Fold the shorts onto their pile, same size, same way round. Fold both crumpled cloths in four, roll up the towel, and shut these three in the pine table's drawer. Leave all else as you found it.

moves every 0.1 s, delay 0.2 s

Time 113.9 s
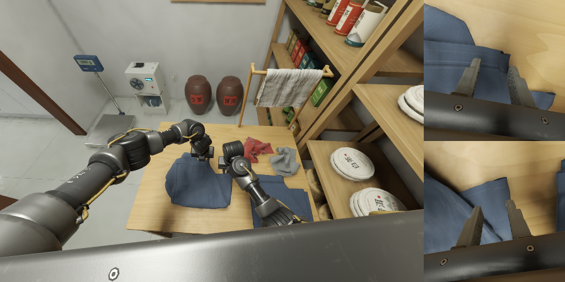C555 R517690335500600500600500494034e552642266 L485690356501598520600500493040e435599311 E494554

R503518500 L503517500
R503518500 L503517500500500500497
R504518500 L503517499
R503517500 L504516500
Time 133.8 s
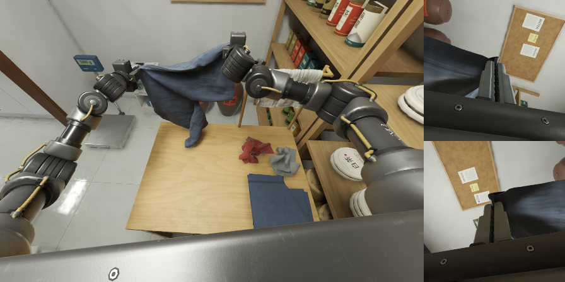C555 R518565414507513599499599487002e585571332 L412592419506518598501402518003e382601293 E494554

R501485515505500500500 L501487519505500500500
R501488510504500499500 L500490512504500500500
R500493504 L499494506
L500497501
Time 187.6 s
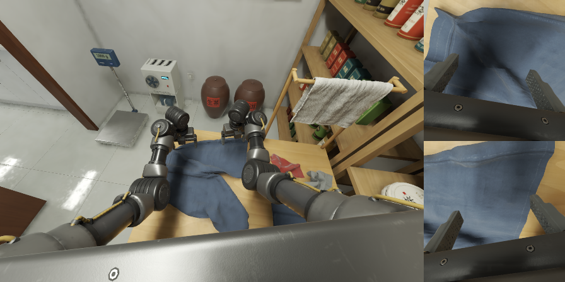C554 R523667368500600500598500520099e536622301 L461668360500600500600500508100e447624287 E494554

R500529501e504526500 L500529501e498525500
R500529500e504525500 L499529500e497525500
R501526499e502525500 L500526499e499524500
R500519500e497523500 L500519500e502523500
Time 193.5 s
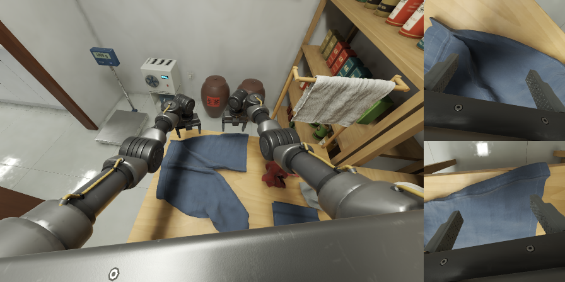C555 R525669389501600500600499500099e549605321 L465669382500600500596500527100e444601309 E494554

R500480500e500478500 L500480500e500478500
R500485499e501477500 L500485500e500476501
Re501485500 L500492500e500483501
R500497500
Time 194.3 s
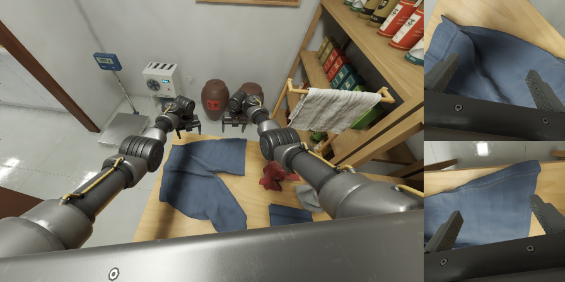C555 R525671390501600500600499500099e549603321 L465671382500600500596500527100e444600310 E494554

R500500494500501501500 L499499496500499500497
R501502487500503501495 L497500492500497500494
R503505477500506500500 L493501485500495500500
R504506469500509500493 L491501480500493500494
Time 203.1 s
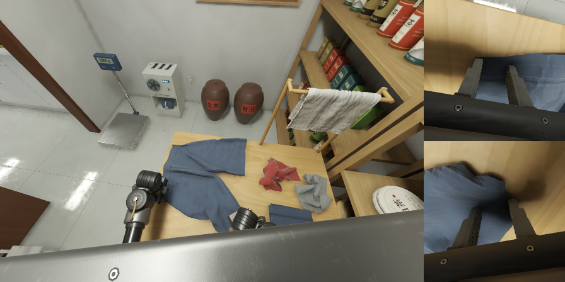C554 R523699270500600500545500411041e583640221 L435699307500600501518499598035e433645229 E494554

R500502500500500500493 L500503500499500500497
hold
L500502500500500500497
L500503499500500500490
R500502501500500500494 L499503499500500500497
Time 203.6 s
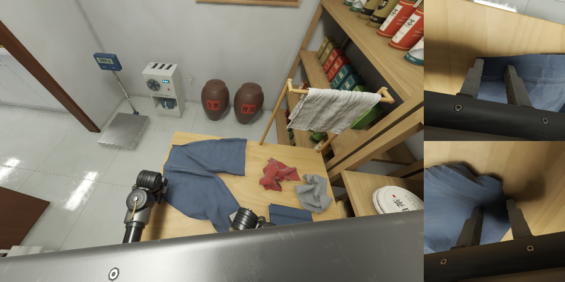C554 R523699270500600500545500411034e583640221 L435699307500600500517500598030e433645229 E494554

hold
hold
hold
R500503500500500500494 L500502500499500500494
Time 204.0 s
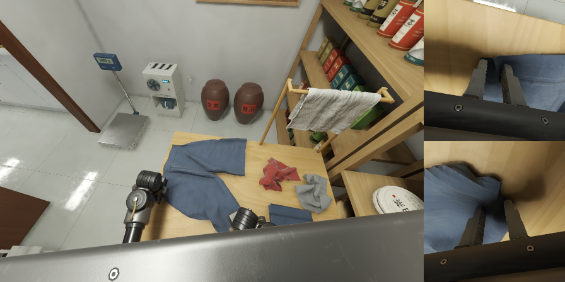C554 R523699270500600499545500411029e582640221 L435699307500600501517499598023e433645229 E494554

hold
L499503500
R500502501 L499503499
R500502501500500500494 L499503499500501500495
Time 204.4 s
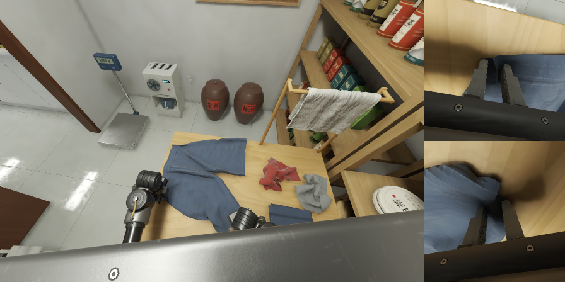C554 R523699270500600499545500411023e582640221 L435699307500600500517500598021e433645229 E494554

hold
hold
hold
R500503500501500500493 L500502500499499500494
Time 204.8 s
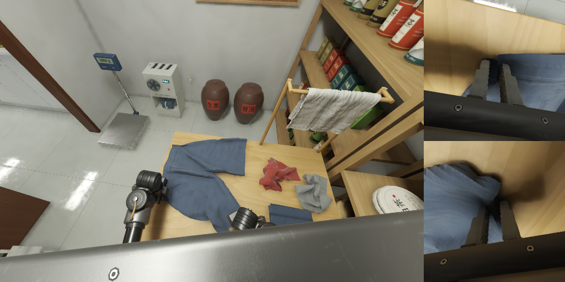C554 R523699270500600499545500411018e582640221 L435699307500600501518499598017e433645229 E494554

hold
R501502500500500500500 L500503500
hold
R500502500500500500496 L499503499500501500496
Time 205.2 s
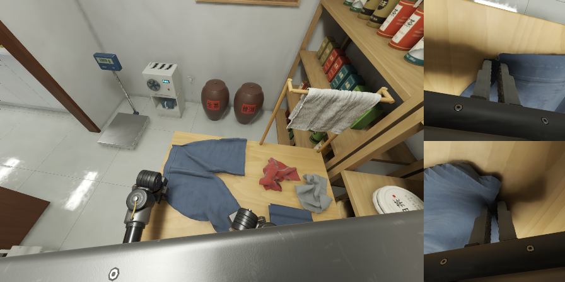C554 R523700270500600500545501411011e584639222 L435699307501600500517500599011e433645229 E494554

R500502500500500500500
hold
R500503500 L500502500
hold
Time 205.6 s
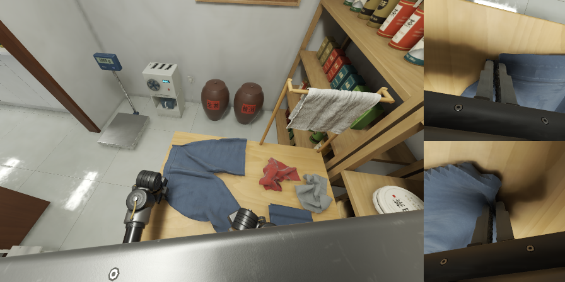C554 R523700270499600500545501411007e583639222 L435699307501600500518500598006e433645229 E494554

L500503500
hold
R500502500
hold
L500502500
hold
R500503500
L500503500
hold
R500502500
hold
L500502500
R500503500
hold
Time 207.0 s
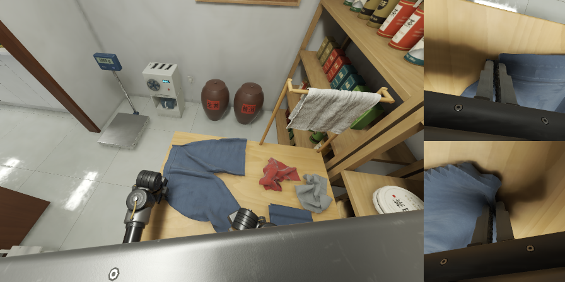C554 R523700270499600500545501411007e583639222 L435699307500600500518500598006e433645229 E494554

L500503500
R500502500
hold
hold
R500503500 L500502500
hold
hold
R500502500
L500503500
hold
R500503500
L500502500
hold
hold
R500502500 L500503500
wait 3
R500503500 L500502500
hold
hold
L500503500
R500502500
hold
hold
R500503500 L500502500
hold
hold
L500503500
R500502500
hold
hold
R500503500 L500502500
hold
hold
L500503500
R500502500
hold
hold
R500500499500502500500 L499500498
R501497497499504499500 L498498497
R501493495499506499500 L497494494
R500489492499508500500 L497491491500500500495
R500490488500510500500 L496490488
R501493484500511500500 L495494485
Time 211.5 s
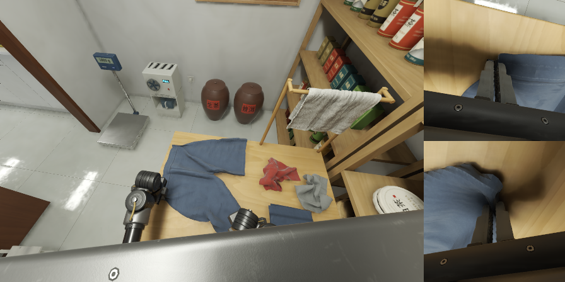C555 R523698269500600499541499409007e584639221 L435698305501600500518500598005e433645228 E494554

R501497482500512499500 L493497483
R500499481500512500500 L493499482
R499499479500511500500 L493499481
R499499477500511500500 L492499481
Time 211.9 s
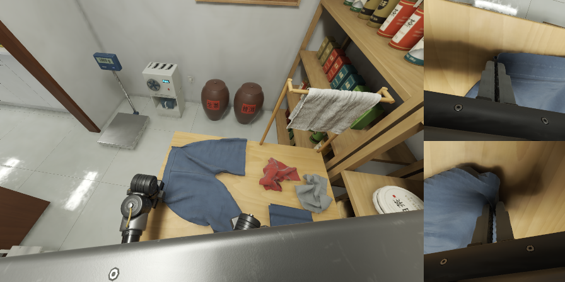C554 R523695264500600500528500404007e588638222 L433696300501600500518500598003e434645223 E494554

R499499478500510500500 L493499482
R500500481500508500500 L494500484
R500500485499506500500 L495500489
R500501489499504500500 L496501492
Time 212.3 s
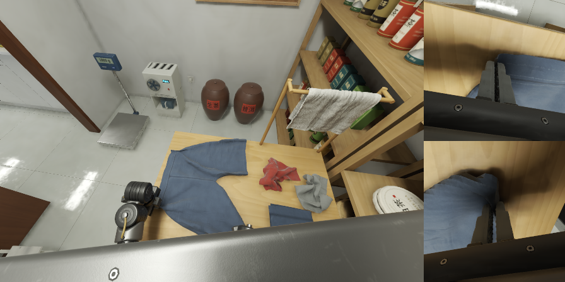C554 R523695256500600500514500401007e595637227 L430695293501600500518500598003e436644216 E494554

L498500496
R500500497
hold
hold
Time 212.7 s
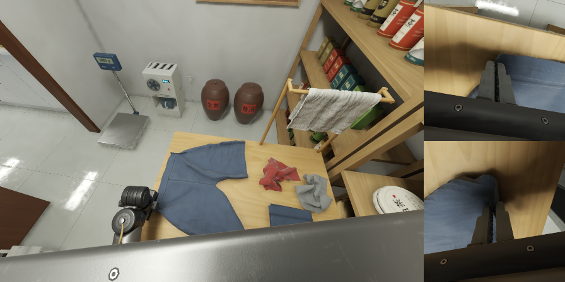C555 R523695251500600500508500400007e597636229 L429695290501600500518500598003e436643213 E494554

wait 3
R500498501500499500500
R500495502500498500500
R500491504500496500500
R500487506500494500500
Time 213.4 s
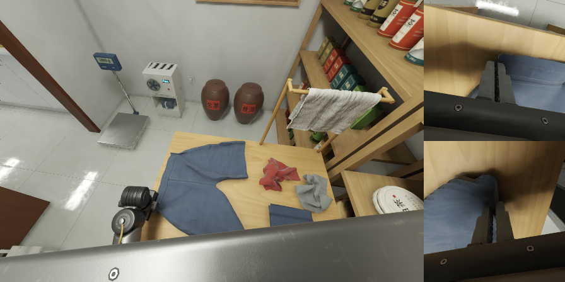C555 R523695251500600499509499400007e597636228 L429695290501600500518500598003e436643212 E494554

R500483508500491500500
R500480509500489500500
R501479509500489500500
R501479510501489500500
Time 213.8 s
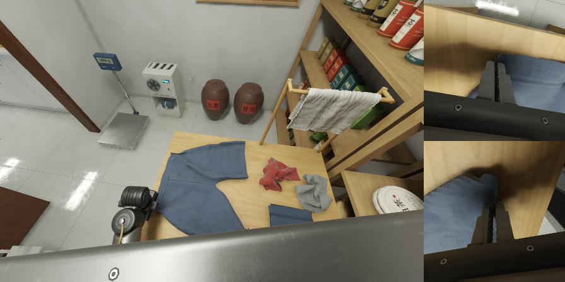C555 R523689254500600499518499402007e594637225 L429695290501600500518500598003e436643213 E494554

R501481509501490500500
R500484508501491500500
R500488506500494499500
R500492504500496499500
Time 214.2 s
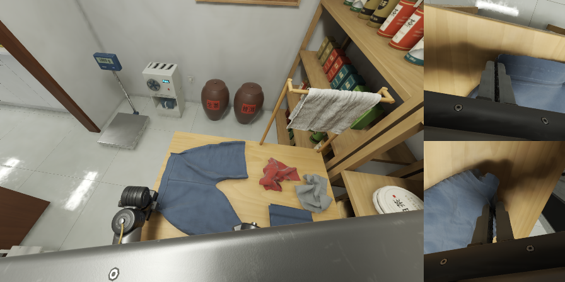C554 R523683257500600500531500405006e593637224 L429695290501600500518500598003e436643213 E494554

R500496502
hold
hold
hold
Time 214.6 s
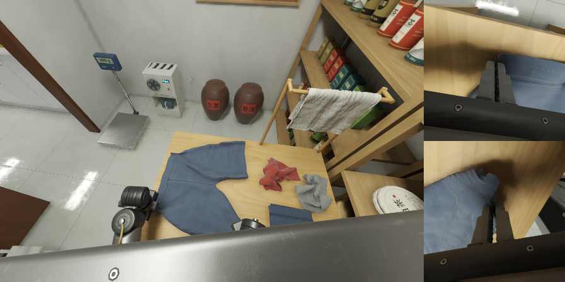C555 R523679258500600500537500407006e591638224 L429695290501600500518500598003e436643213 E494554

hold
R500502500
R500506501
R501511501
R501515502
R500518504
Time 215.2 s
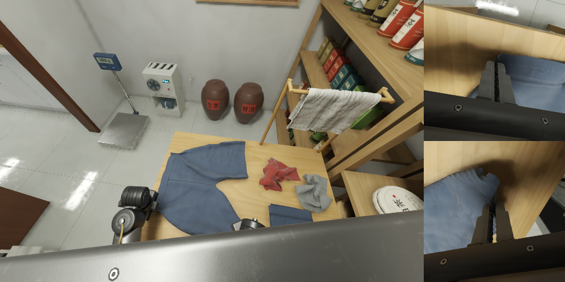C554 R523680259500600500537500407006e591638224 L429695290501600500518500598003e436643213 E494554

R500519507
R499520512
R498520517
R498519522
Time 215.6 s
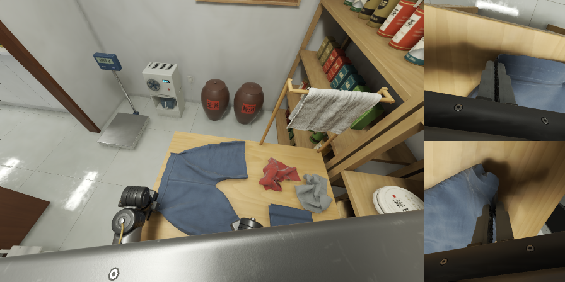C554 R523687261501600500537500407006e591638224 L429695290501600500518500598003e436643213 E494554

R498518524
R497515523
R497511519500500500508
R498506513
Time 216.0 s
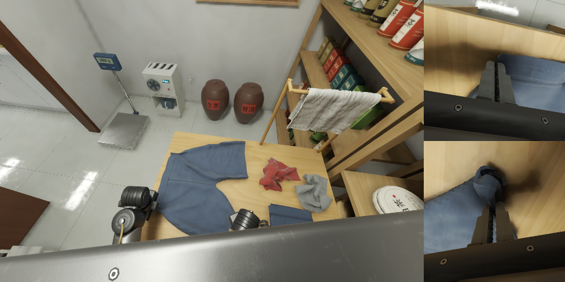C554 R522695269500600500537499407006e587639224 L429695290501600500518500598003e436643213 E494554

R499503508501500500524
hold
R500499502501501500511
R500495499500505501500
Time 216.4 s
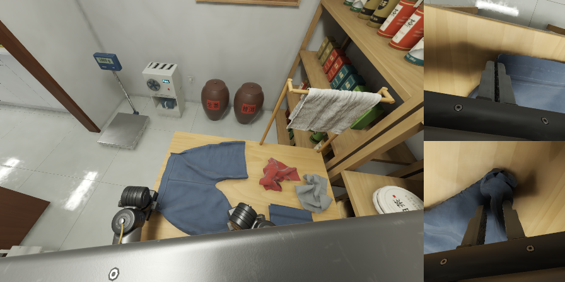C554 R522697273500600500536500407030e582640225 L429695290501600500518500598003e436643213 E494554

R501490498500508501505
R501483496500510500500
R501478495500510500503
R502475495500509500500
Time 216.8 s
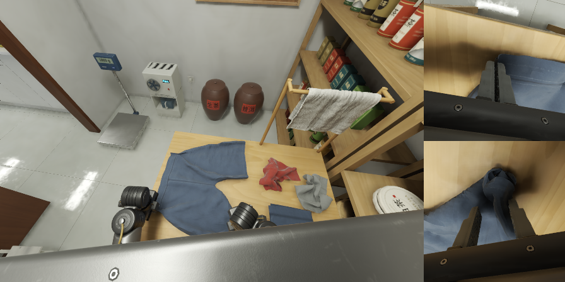C554 R522694273500600500530500405041e583640225 L429695290501600500518500598003e436643213 E494554

R502476494500507500500
R502480495500505500500e500500497
R501486496500503500500e498500497
R500493498499502500500
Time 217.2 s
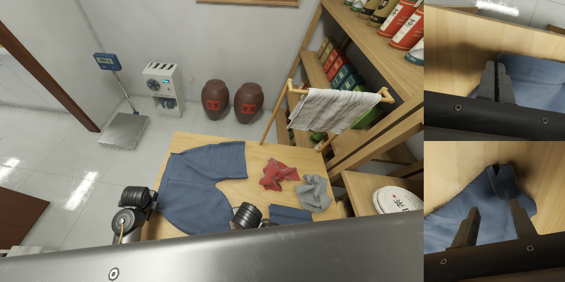C555 R522685271500600501519501402044e585640226 L429695290501600500518500598003e436643212 E494554

hold
hold
hold
hold
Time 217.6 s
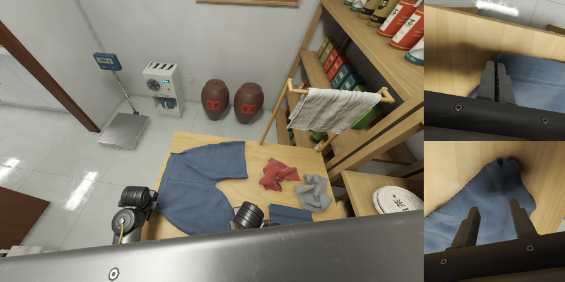C555 R522682270500600500517500401044e584640224 L429695290501600500518500598003e436643213 E494554

R497500506501501500500
R494500513501502500503
R489499524500503500500
R486499532499504500505
R482500541500505500500
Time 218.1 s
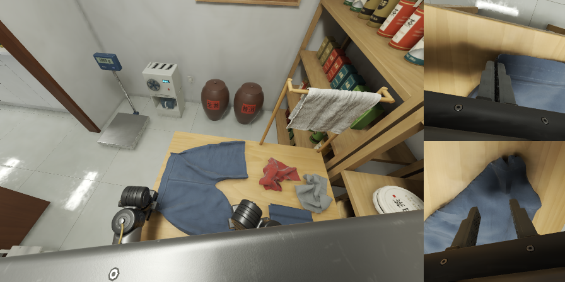C554 R520683275500600500515501401047e581641227 L429695290501600500518500598003e436643213 E494554

R479500546500506500500
R479500548500507500500
R480500548500508500504
R481500545501507500500
